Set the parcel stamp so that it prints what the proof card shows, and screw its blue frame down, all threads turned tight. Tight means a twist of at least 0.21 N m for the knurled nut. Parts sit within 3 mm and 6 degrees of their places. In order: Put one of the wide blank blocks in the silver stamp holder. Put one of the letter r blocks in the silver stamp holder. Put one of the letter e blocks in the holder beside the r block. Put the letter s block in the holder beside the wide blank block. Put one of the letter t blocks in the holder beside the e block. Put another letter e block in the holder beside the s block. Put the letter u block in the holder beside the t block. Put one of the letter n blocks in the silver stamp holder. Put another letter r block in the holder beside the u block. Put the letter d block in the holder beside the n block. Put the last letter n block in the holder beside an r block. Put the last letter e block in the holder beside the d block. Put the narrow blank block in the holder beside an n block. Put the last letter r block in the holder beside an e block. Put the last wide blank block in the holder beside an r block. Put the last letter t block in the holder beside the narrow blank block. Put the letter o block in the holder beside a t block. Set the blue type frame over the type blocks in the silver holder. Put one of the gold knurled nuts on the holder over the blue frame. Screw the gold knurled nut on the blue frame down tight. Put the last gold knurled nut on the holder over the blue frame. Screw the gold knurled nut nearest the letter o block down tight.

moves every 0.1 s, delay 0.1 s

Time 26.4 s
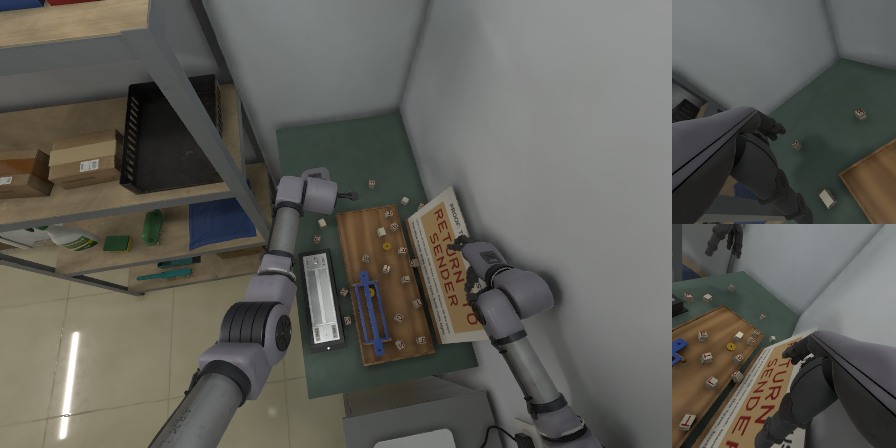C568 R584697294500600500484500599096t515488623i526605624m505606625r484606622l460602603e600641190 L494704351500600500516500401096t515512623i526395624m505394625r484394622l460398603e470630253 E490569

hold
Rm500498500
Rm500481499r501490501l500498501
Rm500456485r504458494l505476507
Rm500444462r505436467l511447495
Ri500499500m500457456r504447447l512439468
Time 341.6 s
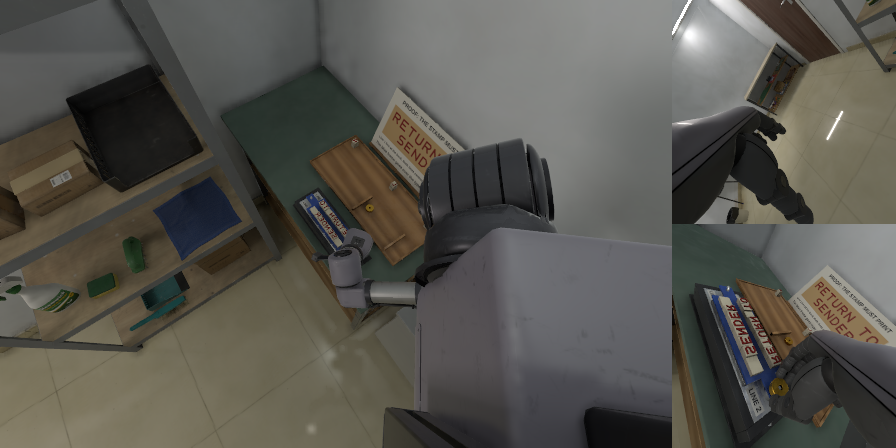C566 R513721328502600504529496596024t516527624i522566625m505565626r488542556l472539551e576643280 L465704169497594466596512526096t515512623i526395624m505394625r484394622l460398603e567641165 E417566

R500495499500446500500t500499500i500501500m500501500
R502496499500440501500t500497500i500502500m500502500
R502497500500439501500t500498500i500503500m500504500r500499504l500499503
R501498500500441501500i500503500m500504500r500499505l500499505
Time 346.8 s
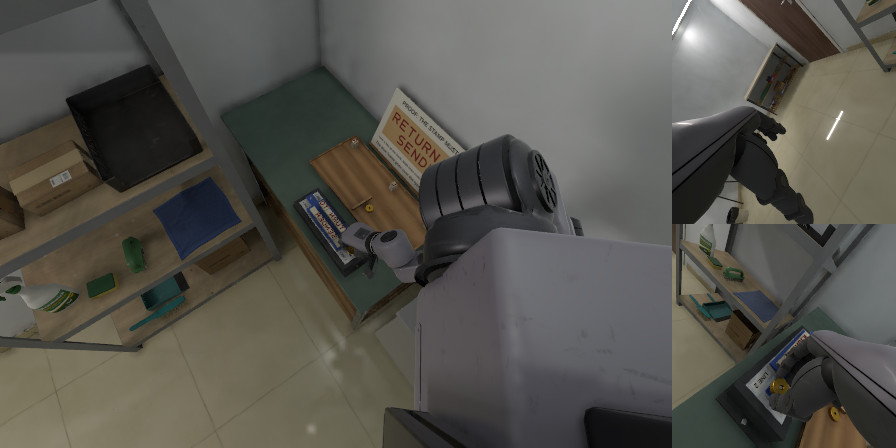C566 R513722328497600502431496572021t516528625i522564625m505564626r488542556l472540551e598628298 L465704169497594466596512526096t515512623i526395624m505394625r484394622l460398603e567641165 E417566

R499499500501561500500
R499499500500560500500
R499499500500553499500
R499499500500541499500
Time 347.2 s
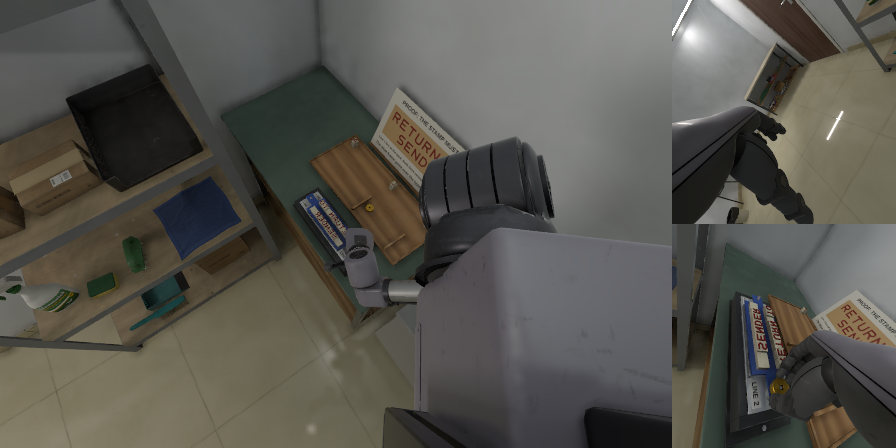C566 R513722328500600504520496598021t516528625i522564625m505564625r488542556l472540551e580642281 L465704169497594466596513526096t515512623i526395624m505394625r484394622l460398603e567641165 E417566

R499499499501525499500
R500499500501511499500
R500499500500503499500
hold
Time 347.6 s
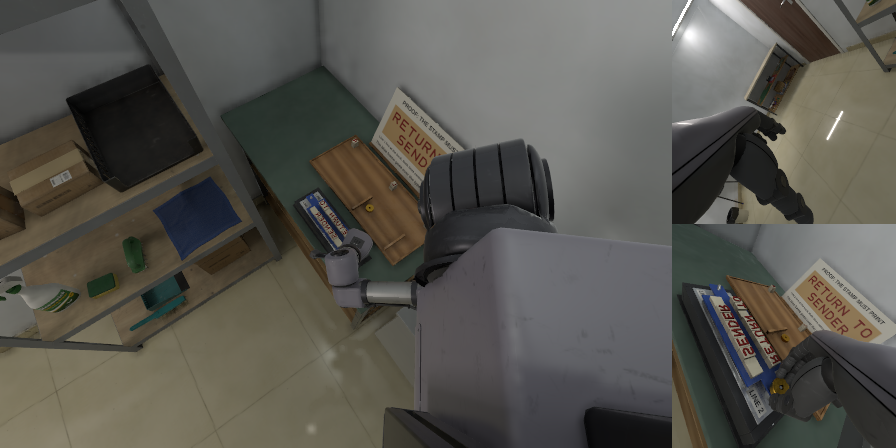C566 R513722328502600504542496591021t516528625i522564625m505564625r488542556l472540551e574644281 L465704169497594466596512526096t515512623i526395624m505394625r484394622l460398603e567641165 E417566

Rt501513497i499494499
Rt500506499i500497500m500496499
R500499500500499500500t500499500i500500499m500501500
R500498499500490500500i500501500
R501497499500478500500
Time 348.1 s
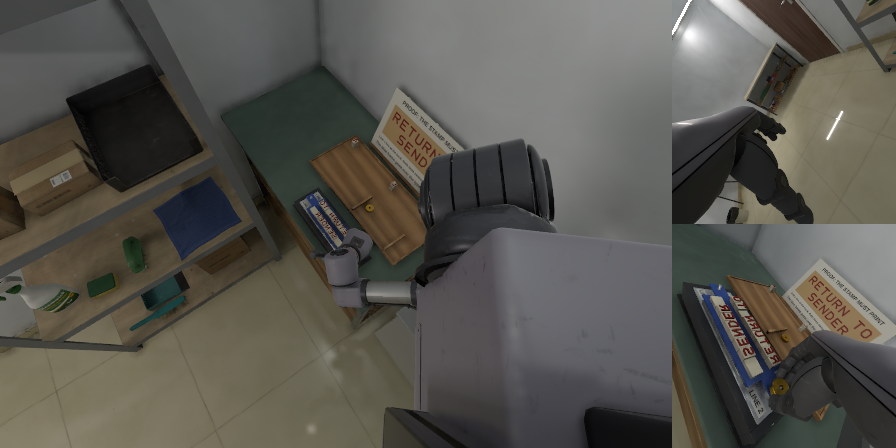C566 R513721328502600504539496592023t516527625i522565625m505565626r488542556l472540551e574644281 L465704169497594466596512526096t515512623i526395624m505394625r484394622l460398603e567641165 E417566

R501497499500462500500t500499499i500501500m500500499
R501496499500449500500t500498500i500502500m500502500
R501496499500442500500t500497500i500503500m500504500
R501497499500440501500t500497500m500504500r500499502l500499502
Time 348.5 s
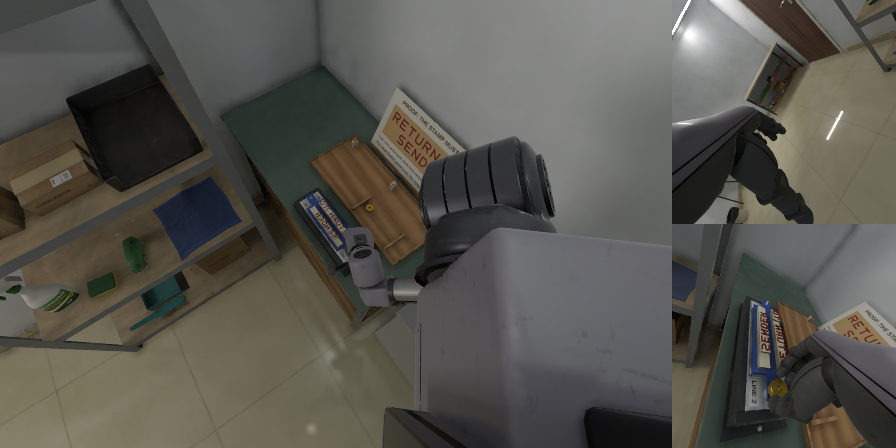C566 R513720328500600504469496595027t516525624i522567625m505567626r488542556l472540551e591635285 L465704168497594466596512526096t515512623i526395624m505394625r484394622l460398603e567641165 E417566

R501498500500439501500t499498500r500499505l500499504
R502499500499439500500r500497506l500499505
R502499500499452500500t499500500i500501500r500498506l500499505
R501499500499466501500r500499505l500499504
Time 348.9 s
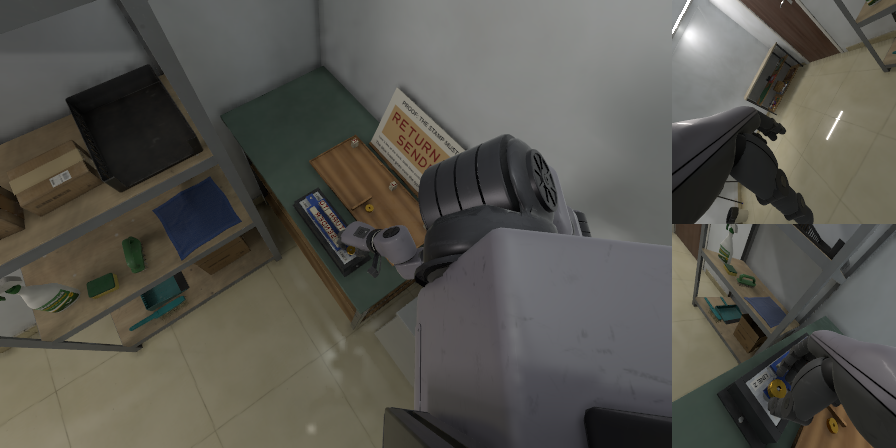C566 R514719328497600503408496540031t515523624i522569625m505570625r489540562l473538556e600624305 L465704169497594466596512526096t515512623i526395624m505394625r484394622l460398603e567641165 E417566

R500500500499476501500
R500500500499479500500r500500502
R500500501500479500500r500500501l500500501
R501500500500478500500
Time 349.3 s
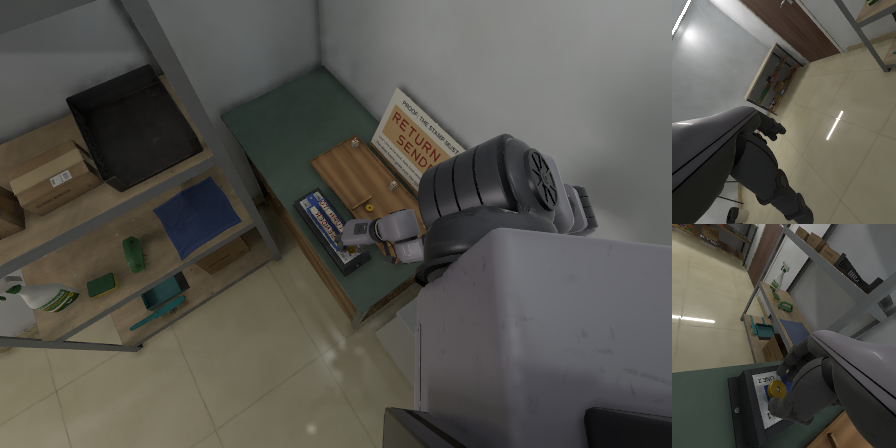C566 R513719328496600500401496512031t515524624i523570625m505570625r489540565l473538559e600622310 L465704169497594466596512526096t515512623i526395624m505394625r484394622l460398603e567641165 E417566

R501500500500475500500
R501500500500472499500
R500500500500470499500
R500500500500469500500
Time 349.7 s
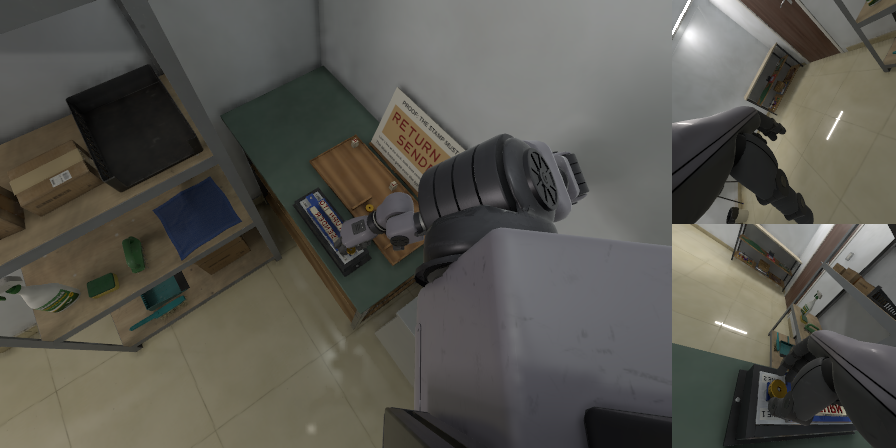C566 R514719327496600499405496468031t515524624i523570625m505570625r489540566l473538560e596616329 L465704169497594466596512526096t515512623i526395624m505394625r484394622l460398603e567641165 E417566

R500500501500464500500
R500500501499459499500
R499499501499454499500
R500500501499447499500
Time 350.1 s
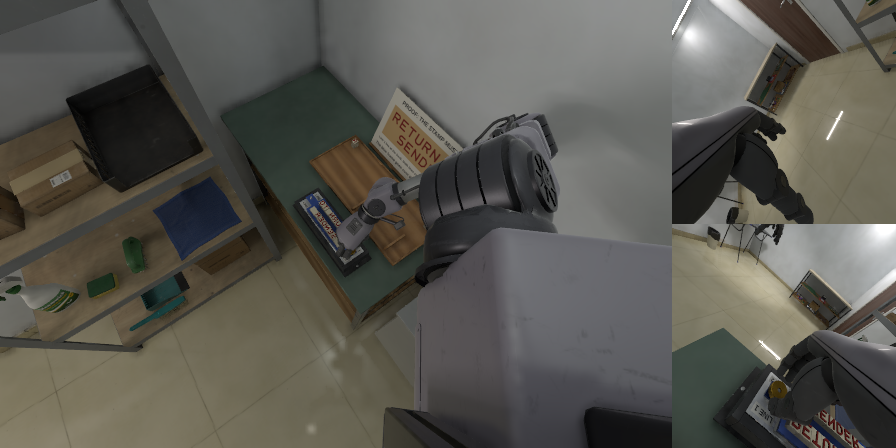C566 R514719328497600498440496420031t515524624i523570625m505570625r489540566l473538560e583613344 L465704169497594466596512526096t515512623i526395624m505394625r484394622l460398603e567641165 E417566

R500501501499442499500
R500501502500441499500
R500503502500440499500
R500504502501439498500
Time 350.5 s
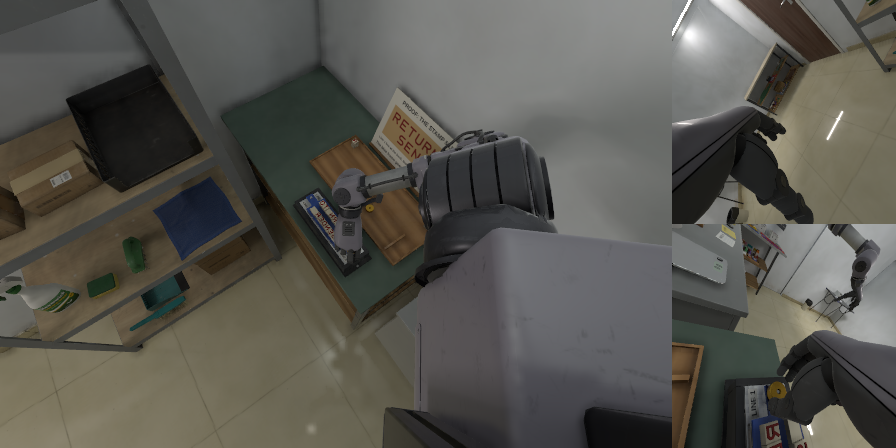C566 R514720328499600495523496403031t515524624i523570625m505570625r489540566l473538560e570629338 L466704169497594466596513526096t515512623i526395624m505394625r484394622l460398603e567641165 E417566

R499504501501445498500t500503500i500498500m500497500
R499504500501455498500t500505500i500496500m500495500
R499503500501469498500t500505500m500495500
R500502500501484498500t500499500i500496500m500495500
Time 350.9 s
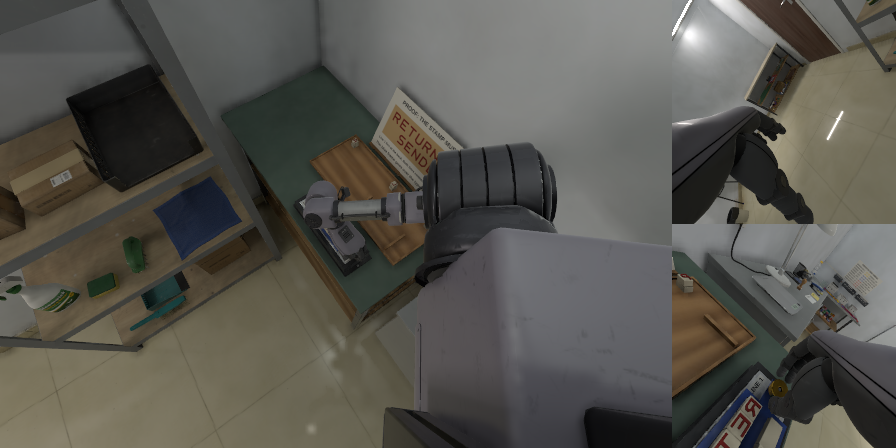C566 R514721328502600496575496434027t515525625i522567625m505567625r489540566l473538560e562641324 L465704169497594466596513526096t515512623i526395624m505394625r484394622l460398603e567641165 E417566

R501501500502501499500t500499500i500496500m500495500
R502501500502517499500i500496500m500495500
R502501500501532499500i500496500m500499500
R501500501500547500500i500496500
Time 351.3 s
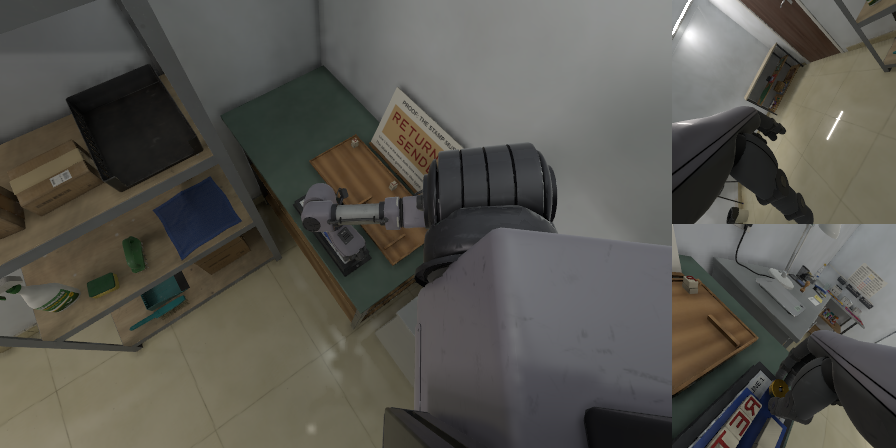C566 R514722328503600497564496423024t515523625i522563625m505562626r489540566l473538560e562640325 L465704168497594466596512526096t515512623i526395624m505394625r484394622l460398603e567641165 E417566

R501500501500557500500t500507499i500499500m500497499
R501500500499559500500t501512498i500497499m500494498r500501498l500500498
R500500499499561501500t501516496i500495498m500491496r500500497
R500499499500561501500m500490496l500500497
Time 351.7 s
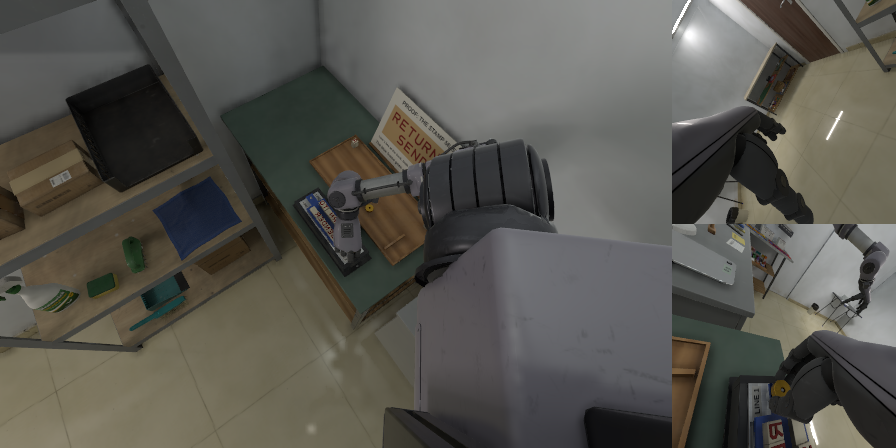C566 R514722328501600496495496400022t515526625i522562625m505563626r489540565l473538559e572627338 L465704169497594466596512526096t515512623i526395624m505394625r484394622l460398603e567641165 E417566

R500499499500559501500t501516496i499493498m500489496r500500497
R500500500500554501500r500500497l500500498
R500500500500550501500t502515496l500500498
R500500500500542501500r500500497l500500498
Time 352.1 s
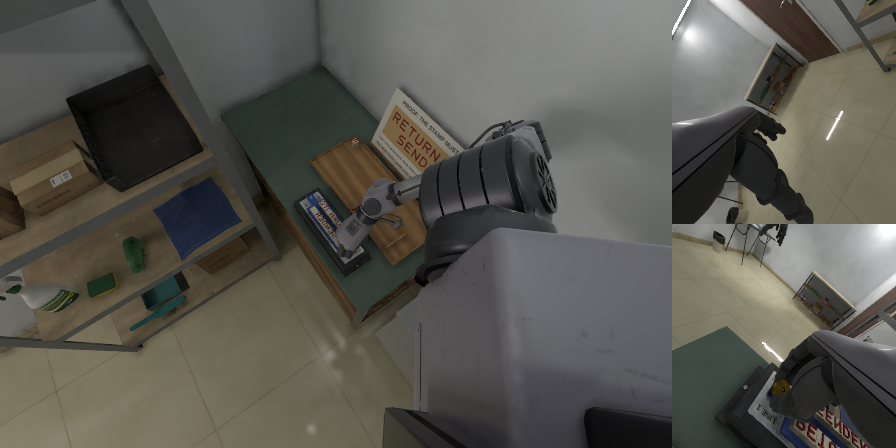C566 R514722327498600497422496437020t515527624i522561625m505564626r489540561l473538556e585615340 L465704169497594466596512526096t515512623i526395624m505394625r484394622l460398603e567641165 E417566

R500499500501534501500
R501499500501530500500m500488495r500501497l500501498
R501500500501530500500
R501500501501526501500
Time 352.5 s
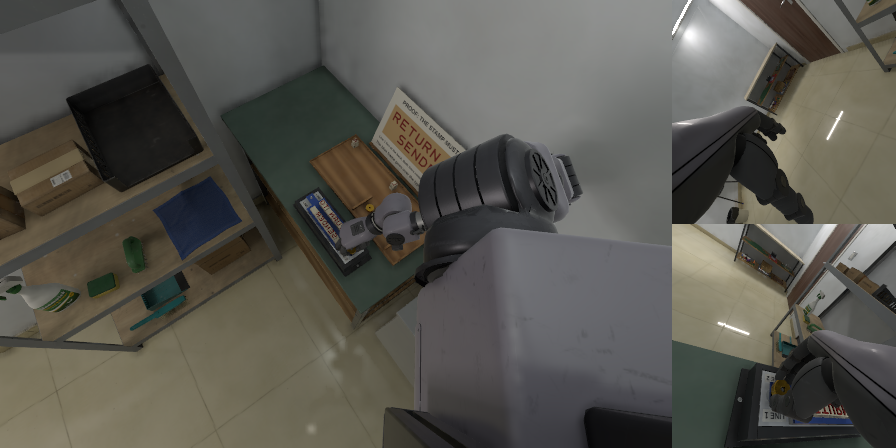C566 R513722327497600499401496488020t515527624i522561625m505564626r488541557l473539553e598620319 L465704168497594466596513526096t515512623i526395624m505394625r484394622l460398603e567641165 E417566

R501499500501522501500r500501499l500501498
R501499500501520500500
R501500500500520500500
R501500500500519500500t501514496r500501499l500501499
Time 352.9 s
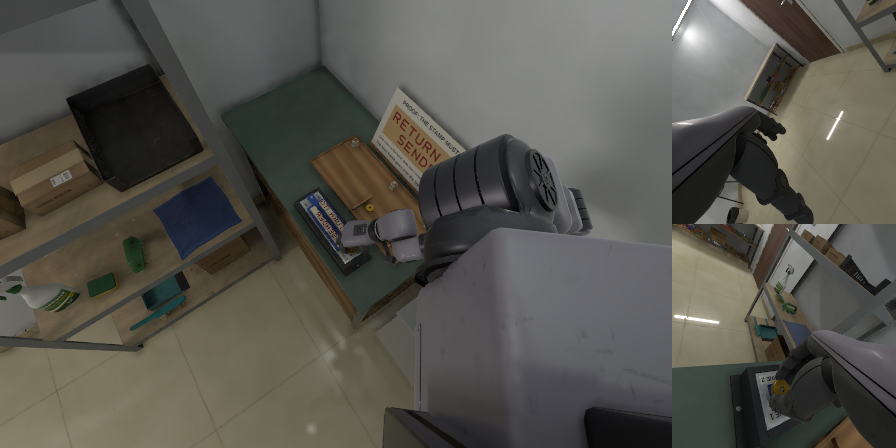C566 R513722328496600500401496516020t515527624i522561625m505564626r488542557l472539552e599623310 L465704168497594466596513526096t515512623i526395624m505394625r484394622l460398603e567641165 E417566

R501500499500519500500
R501500499501524500500
R501500500501540500500
R501500500500554500500
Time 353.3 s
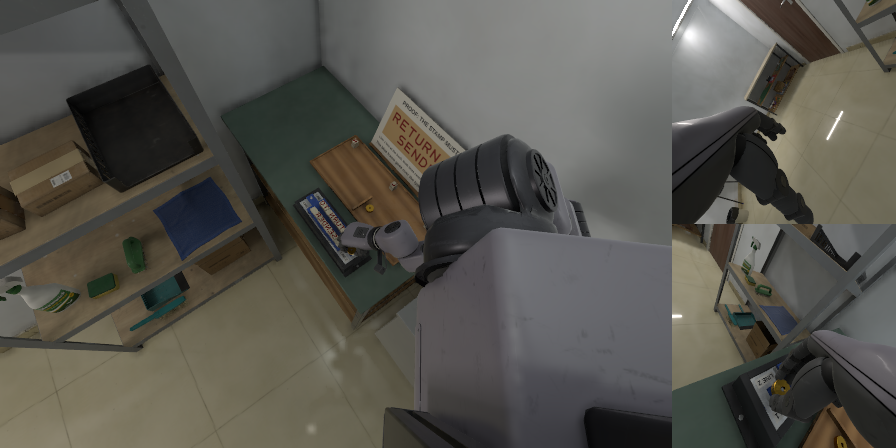C566 R513722328496600502412496548020t516527624i522562625m505564626r488543556l472540551e599625305 L465704169497594466596512526096t515512623i526395624m505394625r484394622l460398603e567641165 E417566

R501499500500559500500
R501499500500561500500
R501500500500561499500
R501500499500558499500
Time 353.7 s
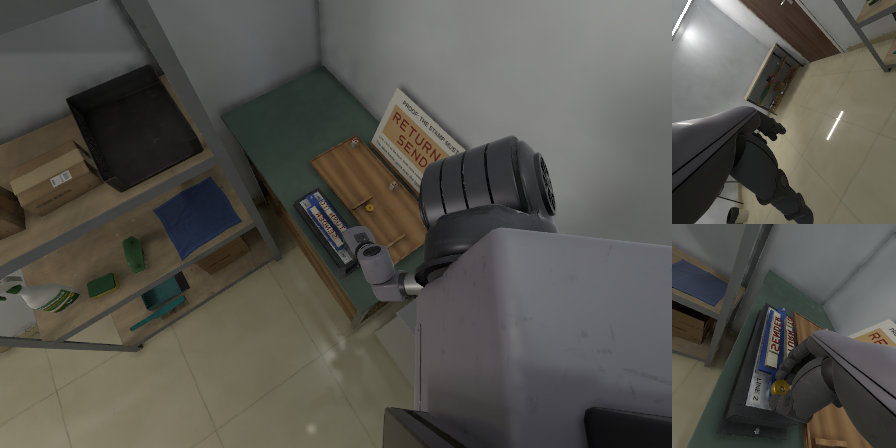C566 R513722328498600504480496598020t516528624i522562625m505564626r488543556l472540551e591635286 L465704169497594466596513526096t515512623i526395624m505394625r484394622l460398603e567641165 E417566

R501499498501547499500
R501499498500534498500
R501499498500517498500
R501499497500506499500
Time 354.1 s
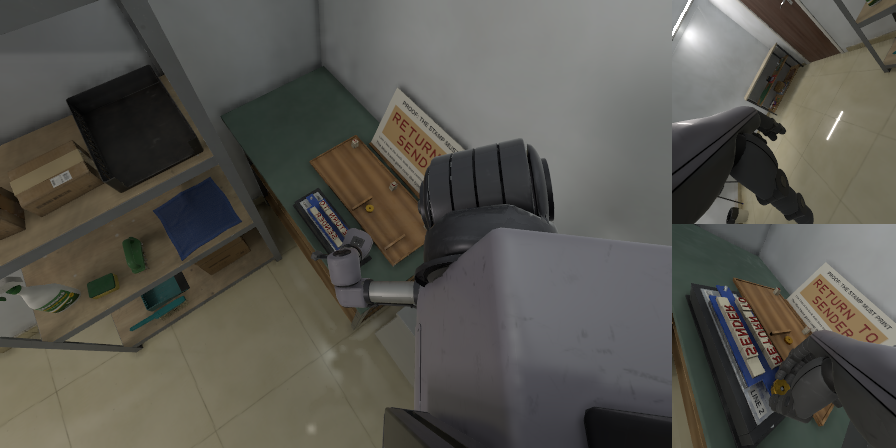C566 R513722329502600504540496591020t516528624i522562625m505564626r488543556l472540551e574644281 L465704169497594466596513526096t515512623i526395624m505394625r484394622l460398603e567641165 E417566

Rt499514497
hold
Rt499509498i500495498m500492497
Rt500502499i500499499m500498499
R501499497500496500500t500499500i500501500m500501500
R502498497500485500500
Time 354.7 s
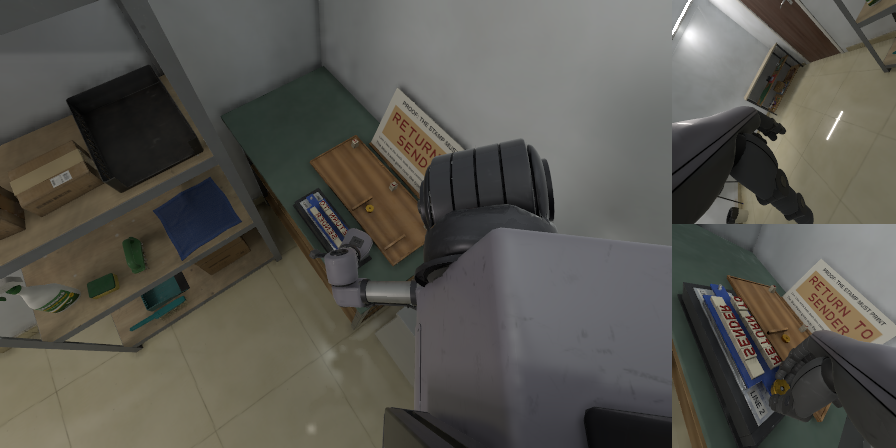C566 R513722329502600504541496591021t516527625i522563625m505564627r488543556l472540551e574645281 L465704169497594466596512526096t515512623i526395624m505394625r484394622l460398603e567641165 E417566

R502497498500471500500t500499500
R501496499500455500500t500498500i500499500m500500499
R500495499500444500500t500496499i500502499m500503499
R501495498500439500500t500496500i501505499m500506499r500499504l500499503
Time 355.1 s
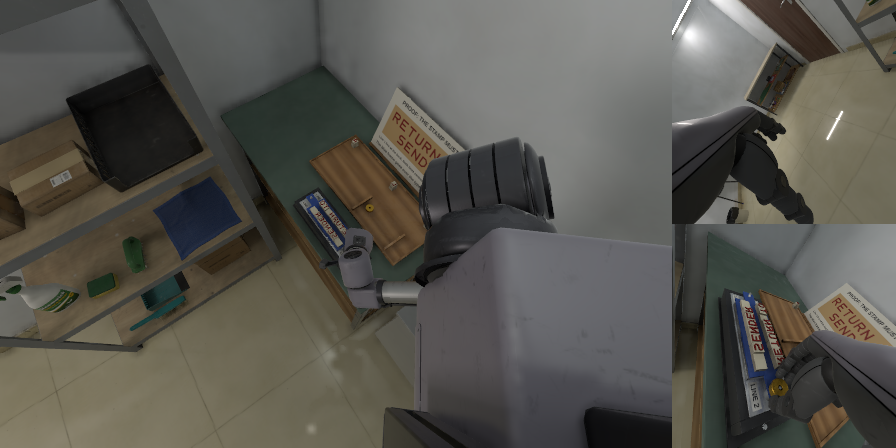C566 R513721328500600504502496600025t516526625i522565626m505566627r488543556l472540551e584639281 L465704169497594466596512526096t515512623i526395624m505394625r484394622l460398603e567641165 E417566

R501497498500440501500t500498500m500505499r500498506l500499504
R501498499500439501500t500501500m500502499r500497507l500499504
R501499499499445501500i500501500r500499506l500499505
R501499499499458501500t499501500m500499500r500500504
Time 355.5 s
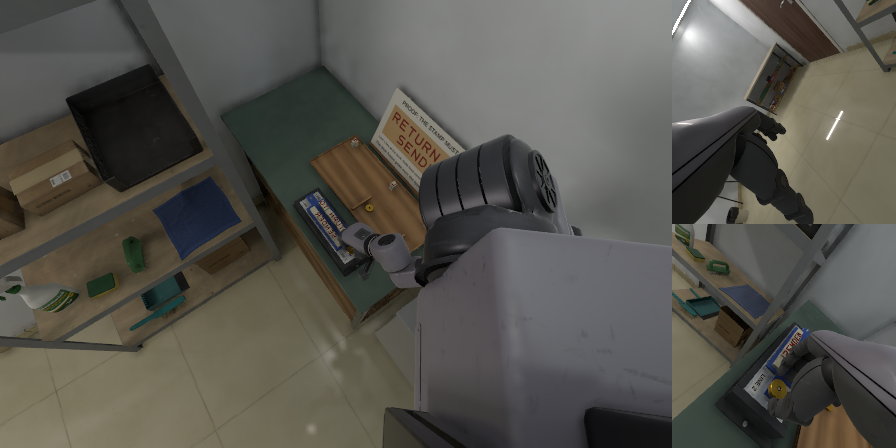C566 R513720328498600503423496564033t516523624i523570625m505571625r489541561l473539554e599627297 L466704169497594466596512526096t515512623i526395624m505394625r484394622l460398603e567641165 E417566

R501499500500472501500r500500503l500499504
R500500500500477500500l500499502
R500500501500479500500
R500500500500478500500
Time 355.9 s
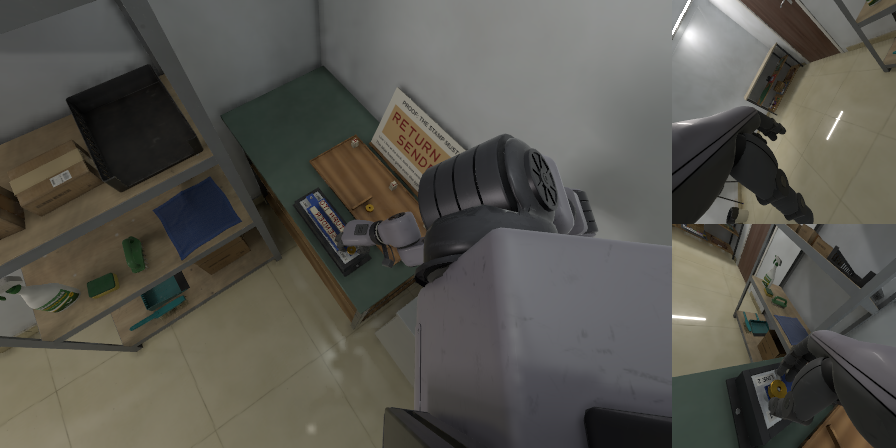C566 R514720328496600501402496520031t515524624i523570625m505570625r489540566l473538559e600622309 L465704169497594466596512526096t515512623i526395624m505394625r484394622l460398603e567641165 E417566

R501500500500476500500
R501500500500474499500
R501500500500471499500
R501500500499471500500
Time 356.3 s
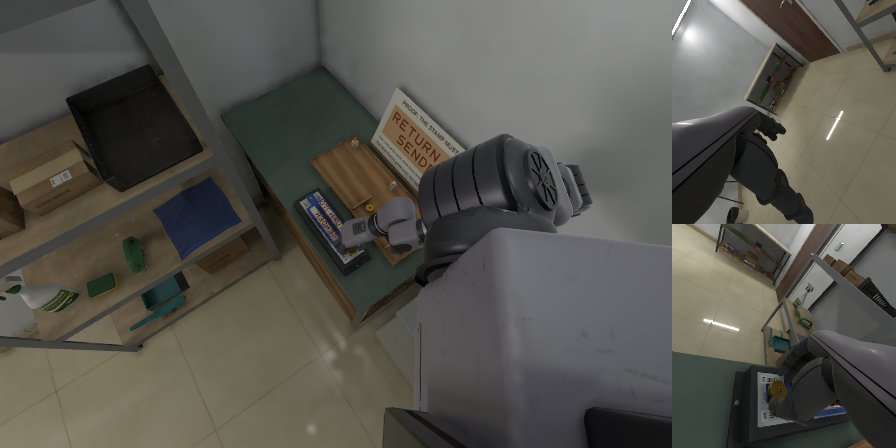C566 R514720328496600500401496484031t515524624i523570625m505570625r489540566l473538559e598618322 L465704169497594466596512526096t515512623i526395624m505394625r484394622l460398603e567641165 E417566

R500500500499467500500
R500500501500461499500
R500500501500454499500
R500500501499449499500
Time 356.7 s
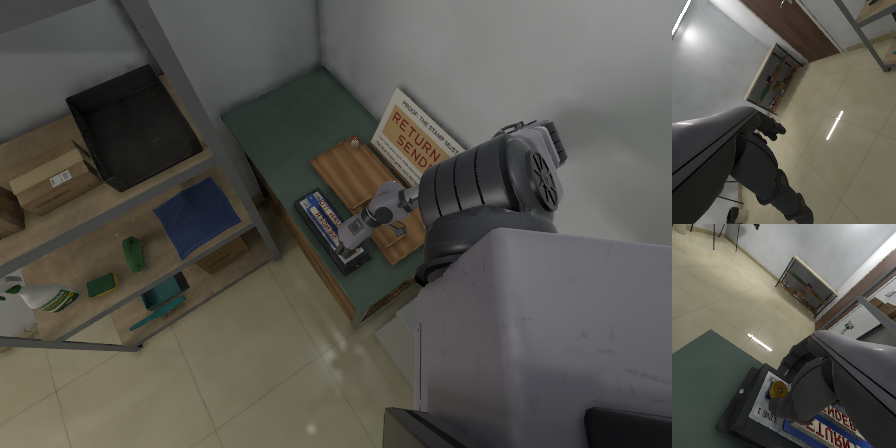C566 R514720328496600498422496438031t515524624i523570625m505570625r489540566l473538559e588613340 L465704169497594466596512526096t515512623i526395624m505394625r484394622l460398603e567641165 E417566

R500500501499444499500
R499500501499440499500
R500502501500439499500
R500504502501439499500
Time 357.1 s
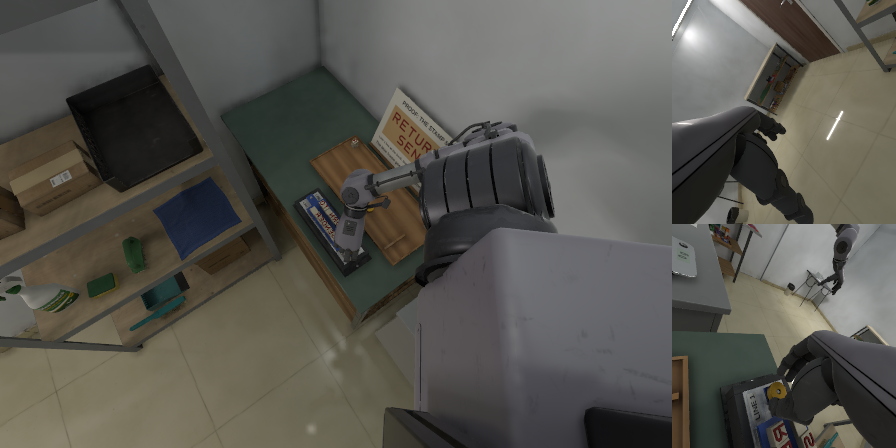C566 R514720328499600496502496400031t515524624i523570625m505570625r489540566l473538559e572627339 L465704169497594466596513526096t515512623i526395624m505394625r484394622l460398603e567641165 E417566

R500505502501442498500t500501500m500499500
R499504501501451497500t500505500i500496500m500495500
R498503500501462498500
R500502500501479498500t500499500m500495500
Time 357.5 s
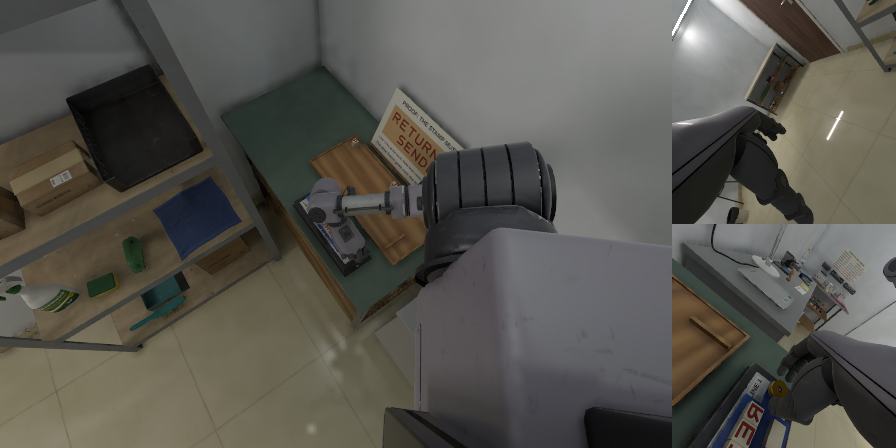C566 R514721328502600496568496426030t515525624i522569625m505569625r489540566l473538559e562640325 L465704169497594466596513526096t515512623i526395624m505394625r484394622l460398603e567641165 E417566

Rt500499500i500496500m500495500
R501501500502510499500i500496500m500495500
R501501500501524500500m500495500
R502501501500538500500i500496500m500497500
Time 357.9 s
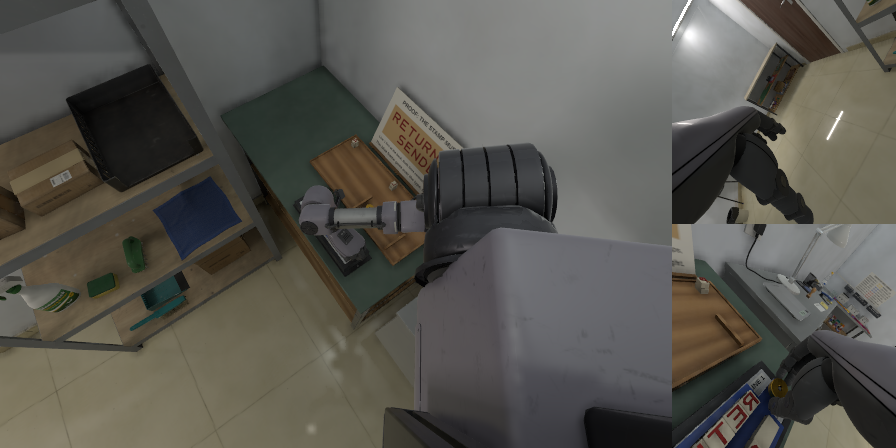C566 R514722328503600497576496435025t515524625i522564625m505562625r489540566l473538559e560643321 L465704168497594466596513526096t515512623i526395624m505394625r484394622l460398603e567641165 E417566

R502501501500551500500t501506499i500499500m500498499
R502501500500556500500t503512498i500497499m500496498r500501498l500500498
R502500500499557500500t503517496i500495498m500493496r500500497
R502500500499557500500m500492496l500500497
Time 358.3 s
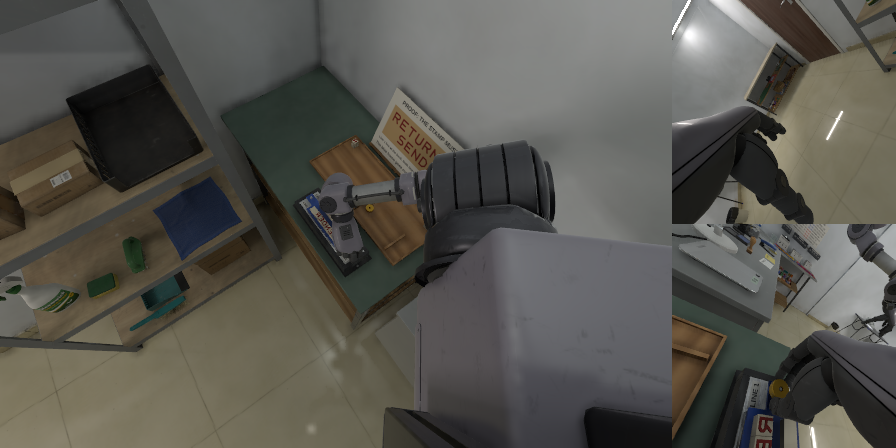C566 R514722328501600497519497402023t514525624i522563625m505562626r489540566l473538559e570630336 L465704169497594466596512526096t515512623i526395624m505394625r484394622l460398603e567641165 E417566

R502500499499558500500t503516496i500494498m500491496r500500497
R502500498500556500500r500500497l500500498
R502501499500555500500l500500498
R502500499500548501500m500490496r500500497l500500498
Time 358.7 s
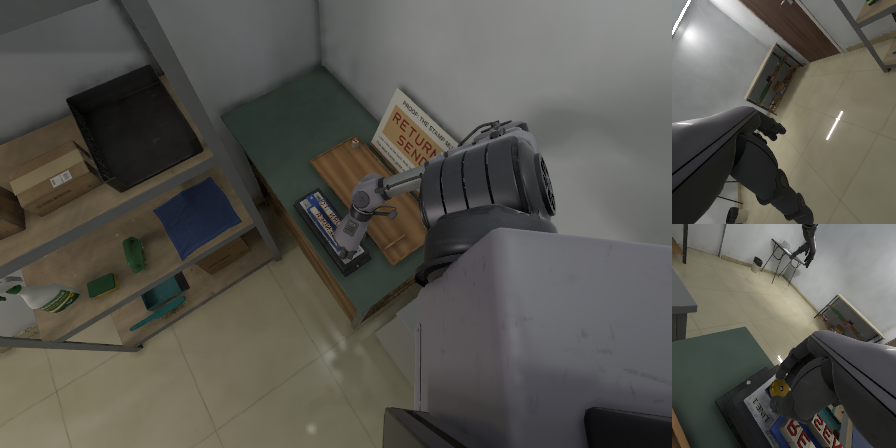C566 R513722328498600497433497426021t514527624i522562625m505562625r489540561l473538556e586616339 L465704169497594466596512526096t515512623i526395624m505394625r484394622l460398603e567641165 E417566

R503500498500540501500
R502500498500535501500r500501497l500501498
R502500498500532501500
R502500498500530500500
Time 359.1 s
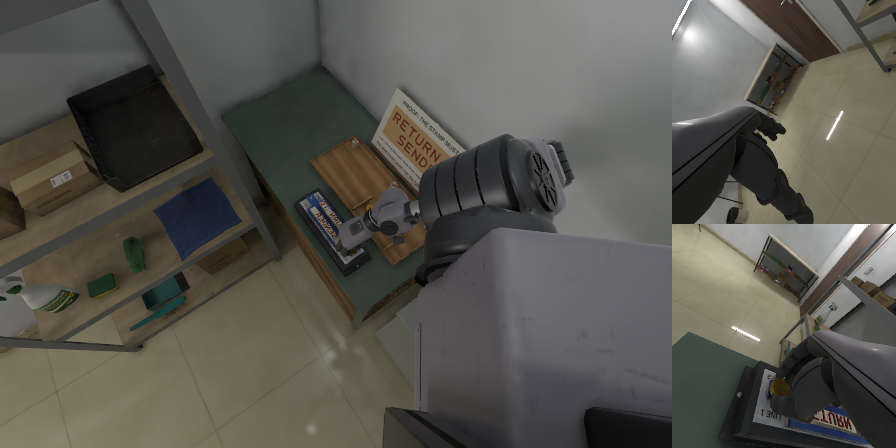C566 R513722328496600499405496469021t514527624i522563625m505563626r488540558l473538554e594618328 L465704169497594466596512526096t515512623i526395624m505394625r484394622l460398603e567641165 E417566

R502500498500526500500r500501498l500501498
R502500497501516501500
hold
R502500498500501500500
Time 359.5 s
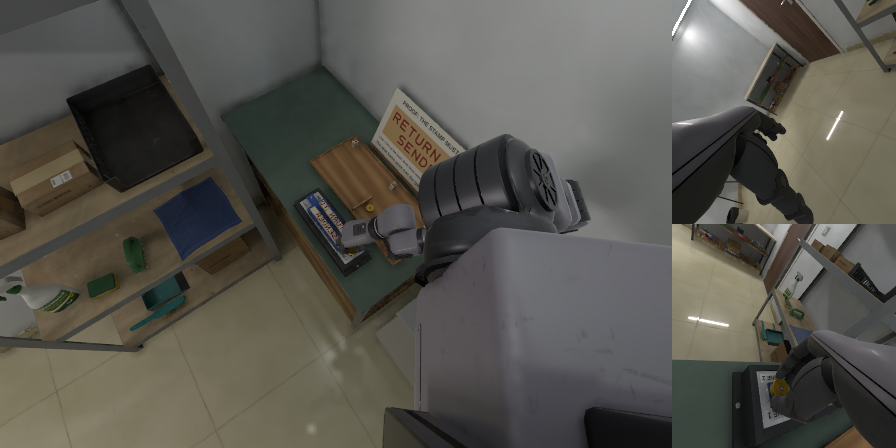C566 R513722328496600500400496503021t514527624i522563625m505563626r488542556l472539552e599622313 L465704169497594466596513526096t515512623i526395624m505394625r484394622l460398603e567641165 E417566

hold
hold
Rt503510498i500495499m500492497r500501500l500501500
R501500498500498500500t501503499i500499499m500498499r500501500l500501500
